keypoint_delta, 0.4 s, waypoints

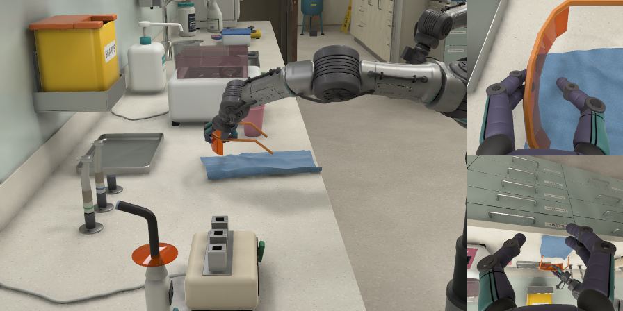R 405 332 1403, -43 90 -10, 27 2 -96, 40, tips 0 -26 96, 8 26 96, -8 25 97. L -47 404 1266, -28 69 67, 96 25 14, 20, tips 0 17 96, 8 -15 97, -8 -13 97. Camera 474, -1 33 94, 100 2 0

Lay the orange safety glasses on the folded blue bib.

R500500500501500495499499504t500499500i500500500m500500500 L500509500486495497514503502t500489496i500509497m500509497
